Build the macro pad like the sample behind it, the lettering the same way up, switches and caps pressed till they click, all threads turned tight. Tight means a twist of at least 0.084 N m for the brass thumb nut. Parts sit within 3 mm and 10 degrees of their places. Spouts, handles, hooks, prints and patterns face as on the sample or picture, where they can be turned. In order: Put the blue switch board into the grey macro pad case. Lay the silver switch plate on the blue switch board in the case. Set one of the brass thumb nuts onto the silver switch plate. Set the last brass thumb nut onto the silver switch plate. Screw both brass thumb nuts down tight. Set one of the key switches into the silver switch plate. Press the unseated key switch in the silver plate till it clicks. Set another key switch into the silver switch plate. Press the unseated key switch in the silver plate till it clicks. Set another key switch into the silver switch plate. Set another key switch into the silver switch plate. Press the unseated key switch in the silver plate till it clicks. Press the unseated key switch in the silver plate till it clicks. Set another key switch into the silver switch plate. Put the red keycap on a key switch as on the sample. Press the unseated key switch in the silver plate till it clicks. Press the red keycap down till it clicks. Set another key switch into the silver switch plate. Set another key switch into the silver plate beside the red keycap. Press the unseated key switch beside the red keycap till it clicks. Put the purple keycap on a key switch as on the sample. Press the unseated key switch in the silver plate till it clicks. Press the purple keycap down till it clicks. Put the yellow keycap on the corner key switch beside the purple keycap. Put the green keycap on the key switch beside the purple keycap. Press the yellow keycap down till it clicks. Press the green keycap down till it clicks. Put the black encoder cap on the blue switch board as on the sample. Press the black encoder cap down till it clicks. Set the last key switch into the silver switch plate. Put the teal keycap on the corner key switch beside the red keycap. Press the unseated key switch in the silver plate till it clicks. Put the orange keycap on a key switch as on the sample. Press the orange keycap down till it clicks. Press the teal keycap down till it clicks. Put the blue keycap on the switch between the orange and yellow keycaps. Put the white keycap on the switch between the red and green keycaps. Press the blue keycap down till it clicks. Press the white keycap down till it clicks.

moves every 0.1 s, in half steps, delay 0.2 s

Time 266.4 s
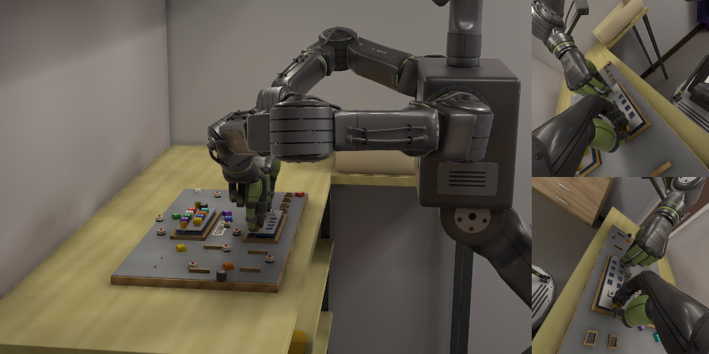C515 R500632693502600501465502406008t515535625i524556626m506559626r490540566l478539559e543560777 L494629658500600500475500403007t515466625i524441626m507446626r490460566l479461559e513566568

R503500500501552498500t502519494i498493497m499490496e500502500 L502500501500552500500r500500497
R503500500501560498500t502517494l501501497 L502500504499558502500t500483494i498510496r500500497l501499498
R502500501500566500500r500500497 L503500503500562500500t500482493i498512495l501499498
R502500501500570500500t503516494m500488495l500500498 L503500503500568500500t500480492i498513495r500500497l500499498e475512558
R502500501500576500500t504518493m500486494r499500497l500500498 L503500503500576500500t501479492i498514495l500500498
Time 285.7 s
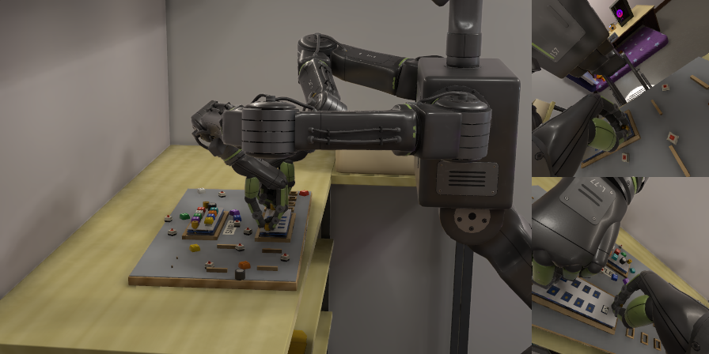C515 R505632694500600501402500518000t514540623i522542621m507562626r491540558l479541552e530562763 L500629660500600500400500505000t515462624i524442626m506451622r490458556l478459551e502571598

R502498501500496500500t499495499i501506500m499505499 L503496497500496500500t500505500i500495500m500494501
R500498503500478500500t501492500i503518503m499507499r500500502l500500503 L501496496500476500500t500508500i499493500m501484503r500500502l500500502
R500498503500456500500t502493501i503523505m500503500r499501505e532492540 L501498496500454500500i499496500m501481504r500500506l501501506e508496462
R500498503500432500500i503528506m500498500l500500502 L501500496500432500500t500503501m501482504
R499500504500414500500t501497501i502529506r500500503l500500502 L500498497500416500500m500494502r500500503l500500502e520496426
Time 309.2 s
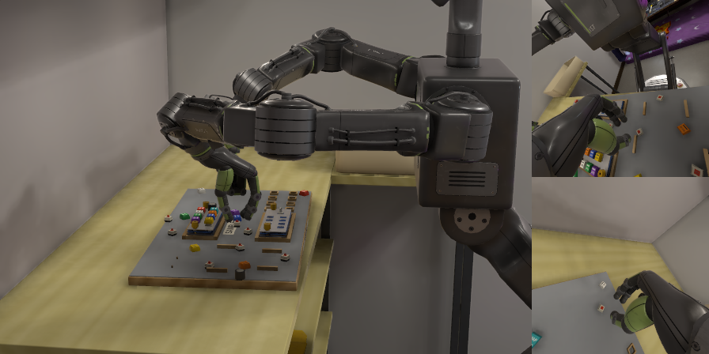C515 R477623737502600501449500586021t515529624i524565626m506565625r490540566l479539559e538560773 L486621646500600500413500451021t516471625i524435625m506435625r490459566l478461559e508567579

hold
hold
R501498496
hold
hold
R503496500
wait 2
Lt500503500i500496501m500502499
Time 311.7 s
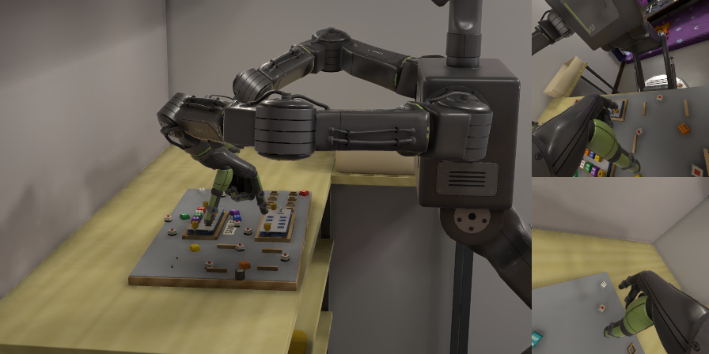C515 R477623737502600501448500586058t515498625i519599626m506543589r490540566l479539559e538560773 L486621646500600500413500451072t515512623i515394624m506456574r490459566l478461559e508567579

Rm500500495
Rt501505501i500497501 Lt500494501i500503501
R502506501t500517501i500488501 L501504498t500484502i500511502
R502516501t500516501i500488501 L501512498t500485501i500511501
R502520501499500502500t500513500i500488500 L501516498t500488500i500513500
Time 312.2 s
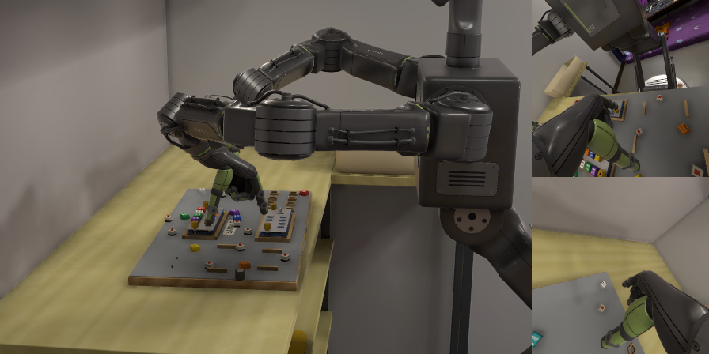C515 R477623737502600501448500586067t515492624i515603625m506544574r490540566l479539559e538560773 L486621646500600500413500451067t515508624i515396624m506456574r490459566l478461559e508567579

R502518501t500513500i500489500 L501516498t500491500i500511500
R504518501t500514500i500488500 L503514500t500487500i500512500
R503516500t500514500i500489500 L503512500t500487500i500512500
R503512500t500510500i500489500 L501512498t500490500i500512500
R503508500t500508500i500488500 L501512498t500491500i500512500
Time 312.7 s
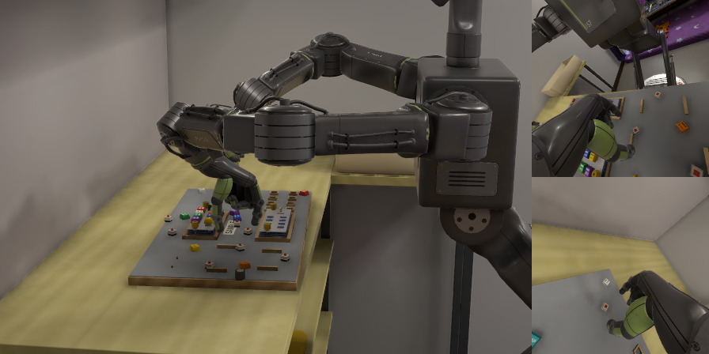C515 R478629737501600500448500586032t515516624i515581626m506544574r490540566l479539559e538563773 L486625646500600500413500451035t515487625i515417625m506456574r490459566l478461559e508570579

Rt500498500i500497500 L503510500t500492500i500511500
R501500498t501505499i501493499m500500498r500500498l500500498 L502508501t500497500i500505500
Rt500503500i500495500m500500501r500499500l501500500 Lt500496500i500504500
Rm500500501l500500501 L501500498t500496499i500505499m500500499
Rt500499500i500499500m500500501r500500501l500500501 L501498498500500503500t500497500i500502500m501500500
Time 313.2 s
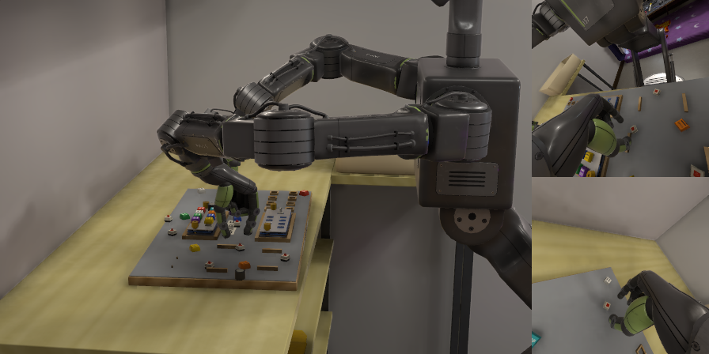C515 R478631737501600500448501586017t515524624i516569625m506544573r490540565l478539559e538564773 L486628646500600500413500451016t515476625i515432626m506457574r490459566l478461559e507571579

Rt500506499i500494499m500500498r500501499l500500499 Lt500499500m500500501
Rt500501500i499500500m500500499r500501500l501500500 Lm500500501
Rm500500501
Rm500500501r500500501l500500501
Ri500501500
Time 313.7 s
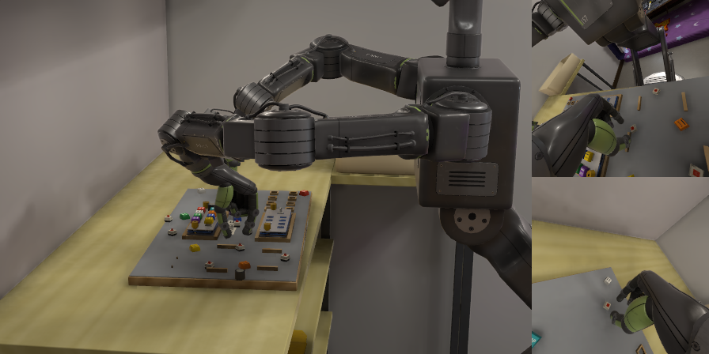C515 R478631737501600500448500586011t515528624i515565625m506543573r490540565l479539559e537564773 L486629646499600500413499451012t515473625i515434626m506457575r490459566l478461559e508571579

L503498500
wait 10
L508508491498504499500e501498498
L513516482500506497500e502502494
L509520486501504498500
L504520495500502500500t500494500i500505500
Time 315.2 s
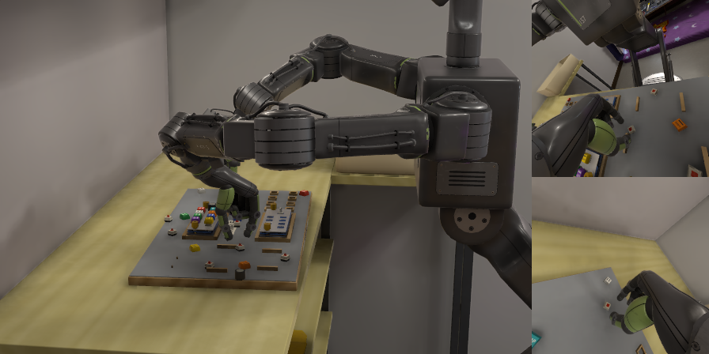C515 R478631737501600500448500586013t515527624i515566625m506543574r490540566l479539560e537564773 L487630644500600499412500452012t515473625i515434626m506457575r490459566l478461559e508571579

L501514498
R502498501 L503508500t500494500i500506500
Lt500495500i501506500
Lt500495500i501506500
Lt500499499i500502499
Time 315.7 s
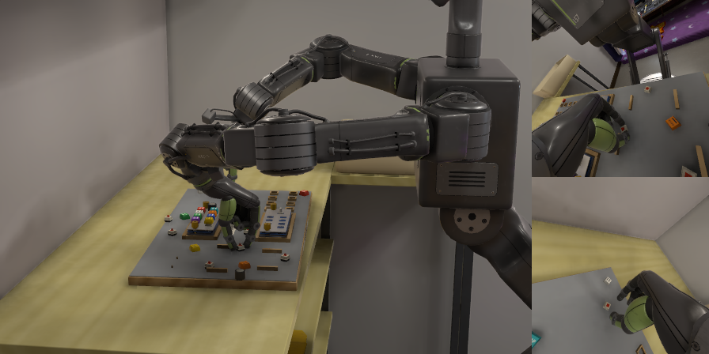C515 R478631737501600500448500586013t515527624i515566625m506543574r490540566l479539560e537564773 L487634643500600500412500453003t515466625i515440626m506457575r490459566l478461559e508573578

L501496498t501495498i501506498m500500499r500500499
L501482498t501492497i501508497m500500497r500500497l501500497
L503466503500502500500i501507498
L511462515500512500500m500500497r500500497
L521464531500524500500m500500497r500500497l500500498
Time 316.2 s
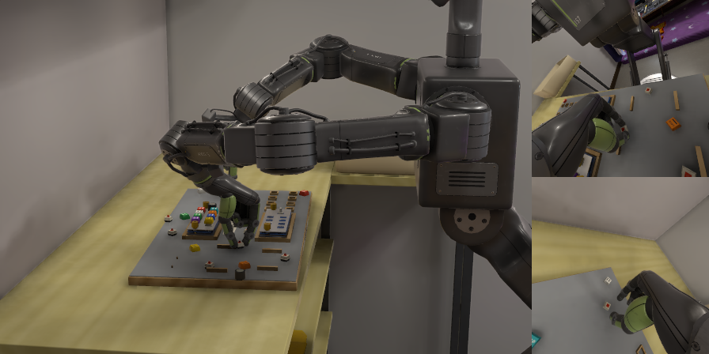C515 R478631737501600500448500586013t515527624i515566625m506543574r490540566l479539560e538564773 L487632643500600500411500454001t515465624i516442626m506456573r490459564l479461558e508573578

L531468550500538500500m500500497l500500498e481482554
L540472565500550500500m500500497r500500497l500499498e478484573
L542480569500552500500e479486584
R503498500 L541488563500550500500m500500497r499499498l500499498
L532494545500538500500
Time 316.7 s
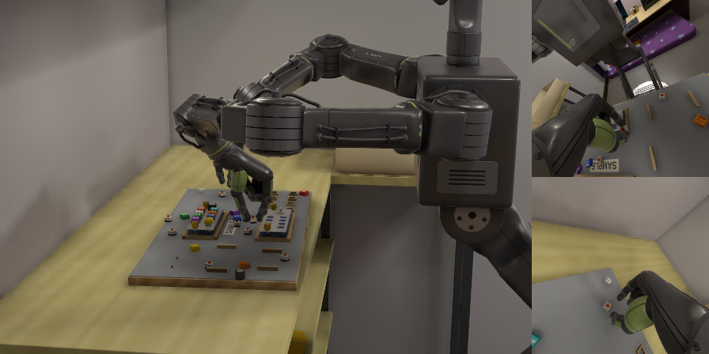C515 R478631737502600500448501586013t515527624i515566625m506543574r490540566l479539560e537564773 L495624655500600500401500485001t515465624i516442626m506456568r491459560l479460554e504568589

L521508528500522500500
L508520512500510500500i501507498m500499498r500499499l500499499
L504526501
L503520497502500501500
hold
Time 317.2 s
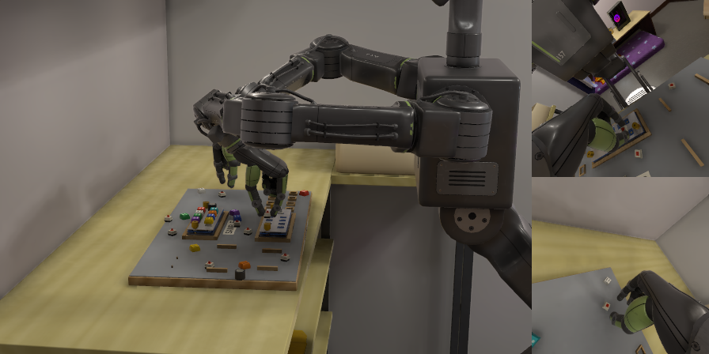C515 R478631737501600500448501586013t515527624i515566625m506543574r490540566l479539560e537564773 L500626665500600499400500510001t515465624i516442626m507455565r490458558l478459552e502569603

L501500498
L501500498500500500500
hold
hold
hold
hold
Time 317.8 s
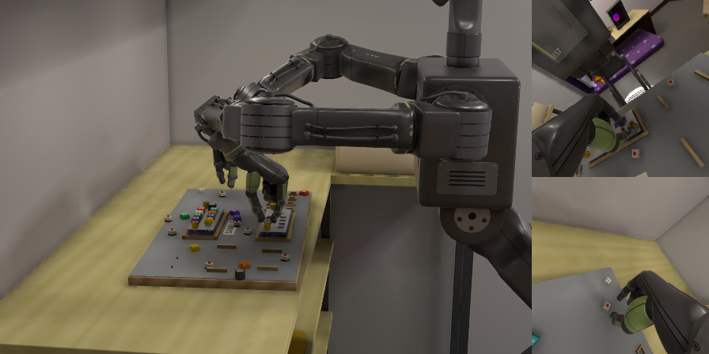C515 R478631737501600500448501586013t515527624i515566625m506543574r490540566l479539560e537564773 L500628665500600499400500510002t515465624i516442626m507455565r490458558l478459552e502571603

hold
L503496497
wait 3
L500502497502504501500
L501506496503506500500
L504508498
L506506499500502500500
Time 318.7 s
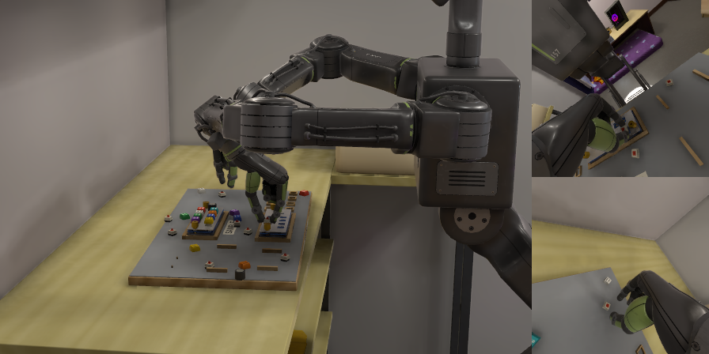C515 R478631737501600500448501586013t515527624i515566625m506543574r490540566l479539560e537564773 L500628664499600500401499512002t515465624i516442626m507455565r490458558l478459552e502571603

L503504497
L501500493
L498500493
L497500497
L497500503
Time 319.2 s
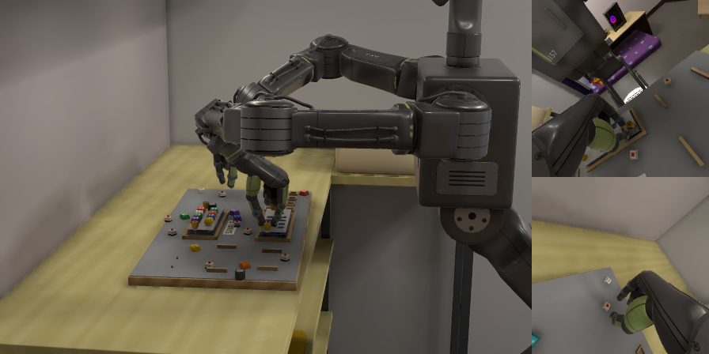C515 R478631737501600500448501586013t515527624i515566625m506543574r490540566l479539560e537564773 L500630664500600500401500513002t515465624i516442626m507455565r490458558l478459552e502572603

L501500506
L504500501
L507500498t501495499i501506498
L504500495t500498500i500502500e500494500
Lt500501500i500498500
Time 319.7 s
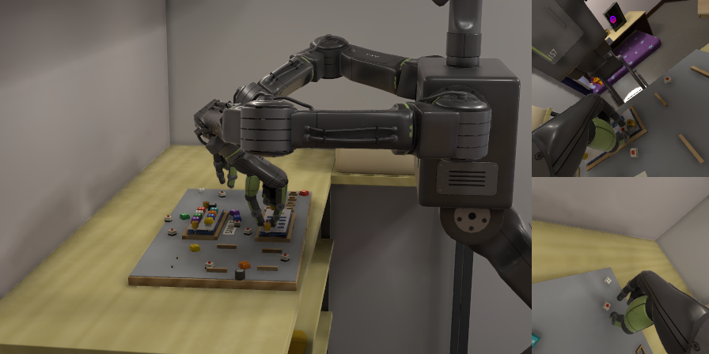C515 R478631737501600500448501586013t515527624i515566625m506543574r490540566l479539560e537564773 L500630665500600500401500513001t515465624i516442626m507455565r490458558l478459552e501572604

Lt500502499i499496500
R500500497 L501498498t500504500i499494500
R492508491502498501500 L500488497
R485516487 L498478499497500500500t500501500
R489520491 L488480505485500503500i500498500m500500502r500501502l500501502
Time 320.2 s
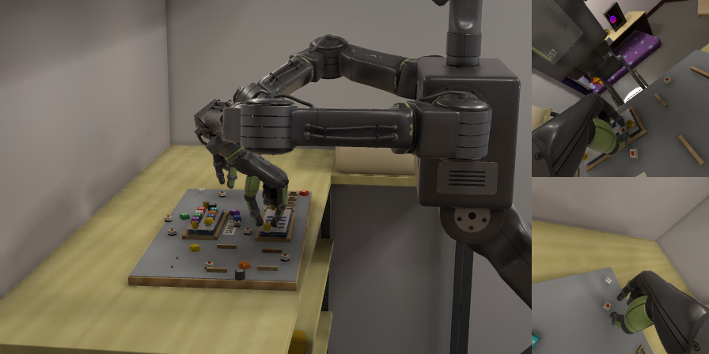C515 R477631737501600500448500586013t515527624i515566625m506543574r490540566l479539560e537564773 L500630664500600500401500513007t515469624i515439625m507455565r490458558l478459552e502571604

R498518496t500505500i500495500e491504489 L478488510476500504500i500499500r500503503l501503503
R501514498 L485502508482500503500t500501500m500502505r500501506l501502504
R501506498t500505500i501494500 L495514503490500502500t500501500m500501504
Rt500504500i501494500 L500522497l500500502
Rt500504500i501494500 L504524495i500501500m500500502r500500502l500500502
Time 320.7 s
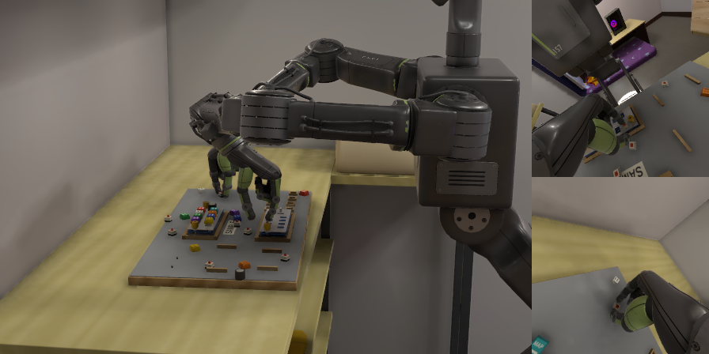C515 R475637736501600501448500585007t515531624i515562626m506543574r490540566l479539560e535566770 L496627666498599487401500513009t515470624i515436626m507457568r490460562l479461556e501569612

Rt500504500i501494500 L501522496m500500502r500500502
R498498499501500498500t500502499i500497499 L498516496m500500502l500500502
R498492499t501506498i501493497m500500498r500500498l500500498 L495500496i499497501m499500502r500500501
R500482497500498500500t501507497i501493497m500500497r500500497l501500497 L495482493m499500502e500486497
R510476482502492501500t501509498i501492498m500500497 L504474480503506503500i499498500m500500502e500478482
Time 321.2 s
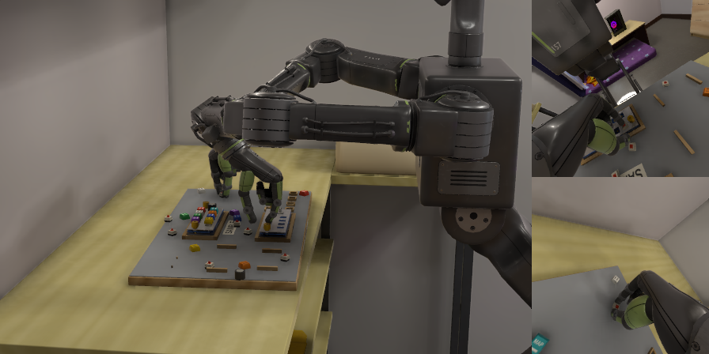C515 R475636735501600501448500585002t515533625i516557626m506543574r490540566l479539560e534566770 L497629666499599486401501513008t515470624i516438625m507457572r490459565l478461559e501571613

R522476464502484501500m500500497r500500497l501501497 L516474462506512499500t500503500i500497500e501478462
R533478442500472500500m500500497r500500497 L526482441507520498500i500498500
R539478428500464500500i501492497m500500497l500500498 L532492425508526499500t500502500
R544480417500460500500m500500497r500500497l500500498 L533498413510530498500
R546482411500456500500e485484480 L534504409509532495500e519500414
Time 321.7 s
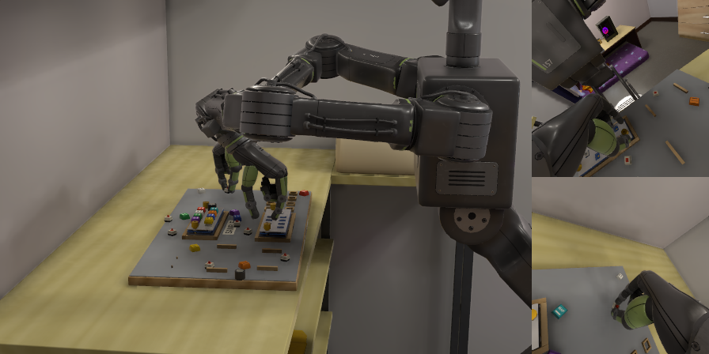C515 R480631726501600502435499576001t515534625i516557626m506544569r490540561l479540555e535563770 L500624656497599490403500525012t515473624i515434625m507457574r490460566l478461559e502566605

R547484406500456500500m500500497l500501498e484484476 L535508415508530496500e519494424
R547486409498456499500r499501498e482488472 L530510426505526497500e520480441
R549488410498456499500e480490468 L522512445504518495500e516486459
R548490412500456500500e477492465 L514510467503512497500
R544494419500458500500m500501499r500502499e478494464 L507510485
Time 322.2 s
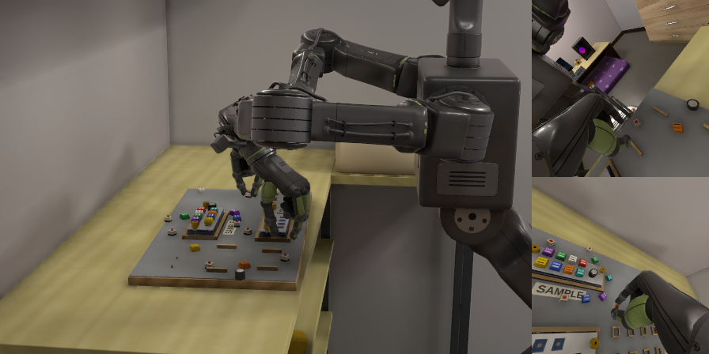C515 R492627702500600501410500543001t515534625i516557626m506544565r490541558l479541553e531560764 L508626634499600498413500550012t515473624i515434625m507457574r490460566l478461559e507564583

R538498430498464499500e481496466 L504508495
R528500448498474499500 L503504500
R518506469498484499500 L502500501500500500500
R512512486
R505518497499498502500
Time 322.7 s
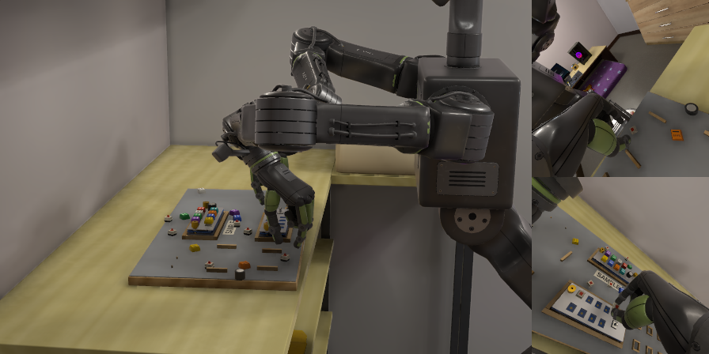C515 R501626683500600501401500512002t515534625i516557626m507545564r490543557l478541553e526558755 L510629631500600499415500553012t515473624i515434625m507457574r490460566l478461559e508564579

R502514501
R500506503
L503498500
hold
hold
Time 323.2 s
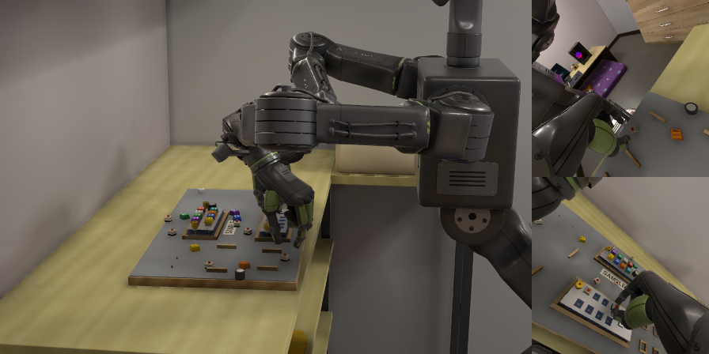C515 R502630682500600500400500510002t515534625i516557626m507545564r490543557l478541553e524561754 L509629631500600499415500553012t515473624i515434625m507457574r490460566l478461559e508565579

hold
hold
L502498501
hold
R502500501
L502498501
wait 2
R502500501507506498500
R500502500513510497500
R497504497510506498500
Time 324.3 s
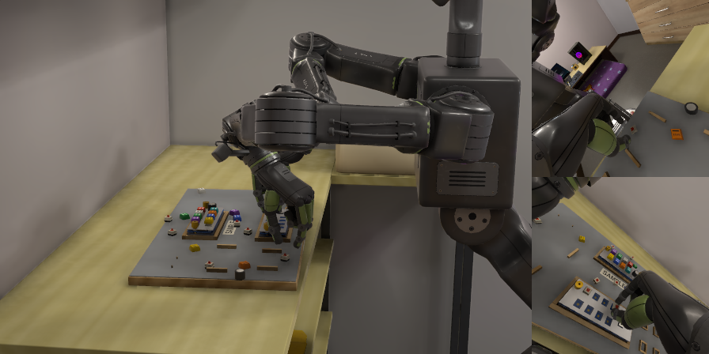C515 R502630682500600500400500510002t515534625i516557626m507545564r490543557l478541553e524561754 L509629631500600499415500553012t515473624i515434625m507457574r490460566l478461559e508565580

R497506497
R500504503502500501500
R502500507
R506500505
R507500501
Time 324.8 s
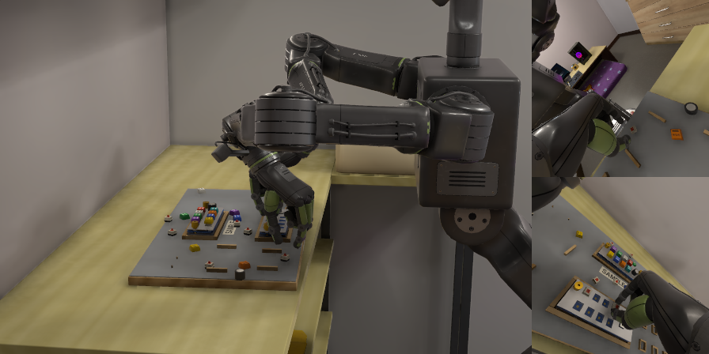C515 R501631682501600507401500514002t515534625i516557626m507545564r490543557l478541553e522561749 L509629631500600499415500553012t515473624i515434625m507457574r490460566l478461559e508565580

R505500497
R502500494
R500500497
R499500502t500506498i501495498
Rt500502499i500498499
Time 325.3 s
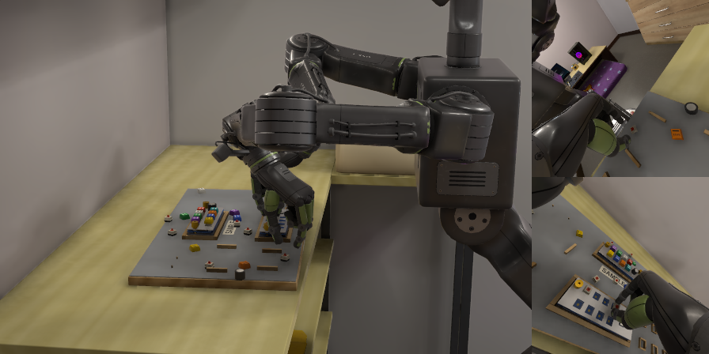C515 R502632682501600507401500514002t515534625i516557626m507545564r490543557l478541553e522561749 L509629631500600499415500553012t515473624i515434625m507457574r490460566l478461559e508565580

R503500503t500499500i500501500
Rt500497500i499503500
R502498501t500495500i499505500
R502488501t500494500i499506500m500500502r500500502l500500502
R497478503494500501500t500495500i499504500m500497505r500497504
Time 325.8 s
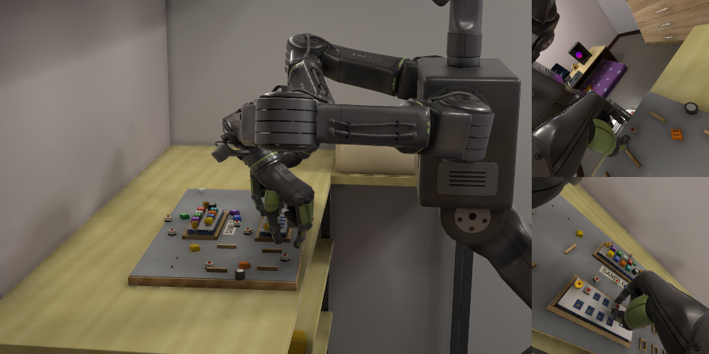C515 R502632682501600507401500514004t515533624i516559626m507545564r490543557l478541553e522561749 L509629631500600499415500553012t515473624i515434625m507457574r490460566l478461559e508565580

R486480507485500503500t500499500i500502500m500499504r500497504l500499505
R477488509477500502500t500502500r500499503e523504548 L502500501
R482502509483500502500m500500502r500500502l501499504 L497508495500502500500
R493514505490500502500m500500502r500500502 L493516486500504500500
R500522500m500500502r500500502 L495520488
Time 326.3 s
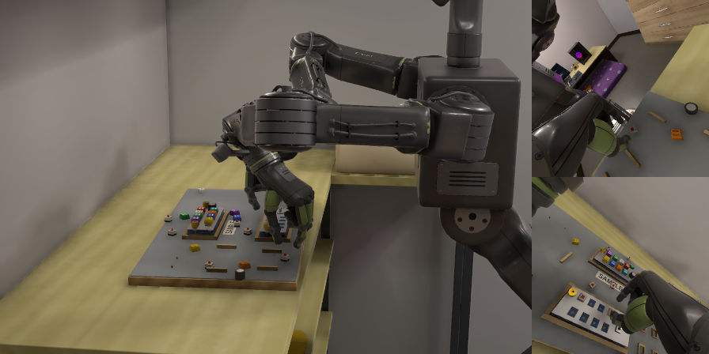C515 R499629683500600497401501514010t515528624i515564626m507543569r490540562l478540557e525561756 L509629631500600499415500553012t515473624i515434625m507457574r490460566l478461559e508565580

R501524498i500499500m500500502r500500502 L499520494499502502500t500495500i500505500
R502524501m500500502r500500502 L500514500
R502520501t503500501m500500502r500500502 L499508502500500500500t500495500i500506500
R500504503m499500502 L497504500t500496500i501506500
R496486502503498500500t504499501m499500502 Lt500496500i501506500
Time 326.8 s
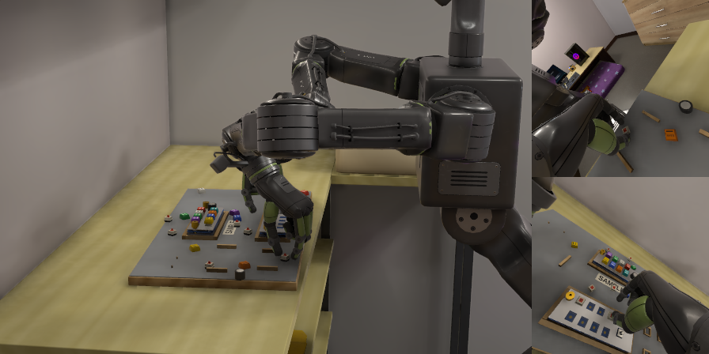C515 R498630683499600492401500514008t513530624i515564626m507543572r490540565l479539559e526563758 L509634629499600499416500555007t515469624i515437626m507457574r490460566l478461559e508568579

R484480500502488501500 L500498500t500496500
R472480503502476501500t502498500i500503500 L503496500t501498499i501505498
R458486507502462501500t499498500e519490527 L504486501t501494498i501508497m500500497r500500497l501499498
R443488509502452501500 L503476503t501493497
R434490510502446501500 L502470517500494500500t501491498i501507498m500500497r500500497l501499497
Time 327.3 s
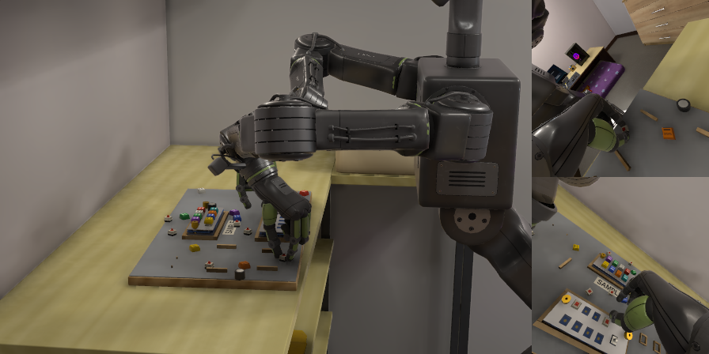C515 R494628684501600494400501505010t517529625i516564626m506543574r490540566l479539559e528562760 L508634629500600499416500554002t515466625i516442626m507457574r490460566l478461559e508568579

R430490509503444503500 L499472536500486500500m500500497r500500497
R431492510503446503500 L498474558500478500500m500500497l500500498
R437494510502450501500 L500476575500472500500m500500497r500500497l500500498e485486550
R444496508500454503500 L499480585500466500500
R447498508501454506500 L498482590502464501500t500493498m500500497r500499498l500499498
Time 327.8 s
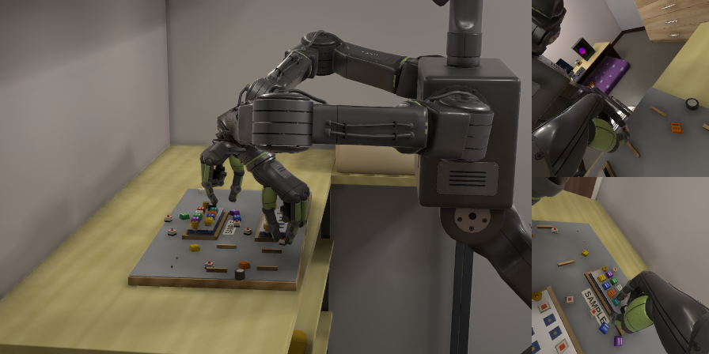C515 R476626686504600498410502457012t516528625i516566626m506543574r490540566l479539559e531561765 L508628637500600499411500546001t515466624i516443626m507456569r490460561l479460556e506565583

R450502507502456504500 L499486582502468501500
R450504507503456503500 L499490572500472500500e492496550
R448506506503456503500 L499498554500478500500t501493498m500499498r500499498l500500499
R448506506502454504500 L500506534502486501500
R451508506502458504500 L501516514
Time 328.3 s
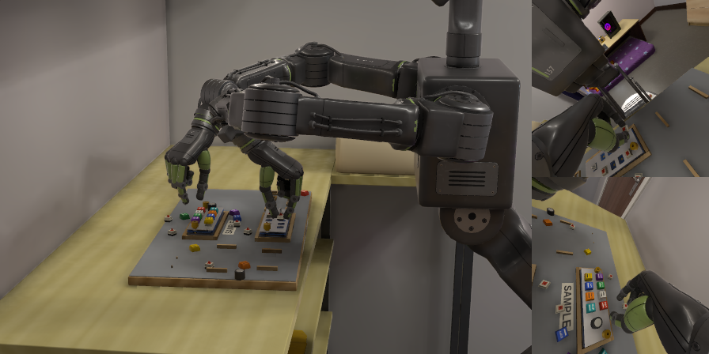C515 R461627689504600500436502423012t516528625i516566626m506543574r490540566l479539559e527569760 L507624660500600499402500517001t515465624i516443626m507456566r490459559l478459553e503564599

R456508505500464503500 L502520501502498501500
R471508504500474503500 L503516497
R483508502500482503500 L503508497
R493508502
R499506502502496501500
